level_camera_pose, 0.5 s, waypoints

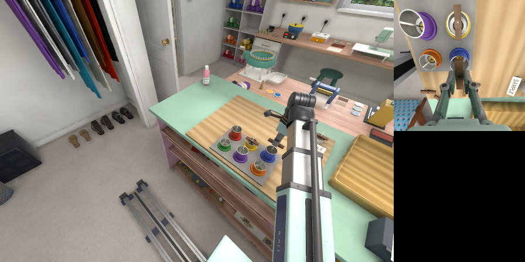R 379 571 455, 0 100 0, 69 0 72, 18. Base. Camera 724, 0 74 68, 100 0 0
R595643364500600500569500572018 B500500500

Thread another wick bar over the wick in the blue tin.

R594644364500600500569500572010
